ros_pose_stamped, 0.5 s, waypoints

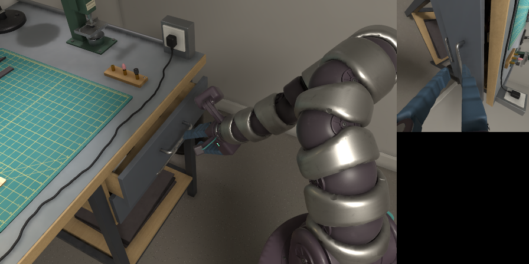R 595 117 122, 65 36 -67, 49 48 73, 37. Camera -173 295 980, 66 -18 -73, -28 -96 -2
pose: {position: {x: 0.5948, y: 0.1175, z: 0.1217}, orientation: {x: 0.389, y: 0.826, z: 0.332, w: 0.237}}
gripper: {position: 0.0374}

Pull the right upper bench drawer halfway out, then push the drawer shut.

pose: {position: {x: 0.6370, y: 0.1396, z: 0.0801}, orientation: {x: 0.389, y: 0.826, z: 0.331, w: 0.240}}
gripper: {position: 0.0345}
